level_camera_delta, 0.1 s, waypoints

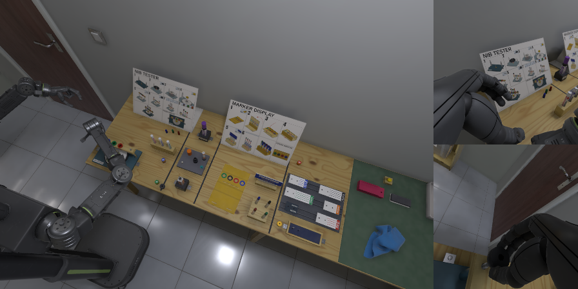R -680 1225 671, 0 100 0, -72 0 69, 22, tips 13 20 105, 20 55 106, 5 53 105, -9 35 47, -18 35 43. L -712 1031 748, 52 76 -38, -58 0 -81, 41, tips 13 -13 105, 20 -66 106, 5 -66 105, -9 -34 55, -18 -32 50. Base. Camera 1382, 0 90 44, 100 0 0

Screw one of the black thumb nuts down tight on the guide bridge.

R500502501500500500486t502524492i498487495m500489495r501499501l501499501 L500500500500500500501t500501500i500500500m500500500r500500500l500500500 B500500500
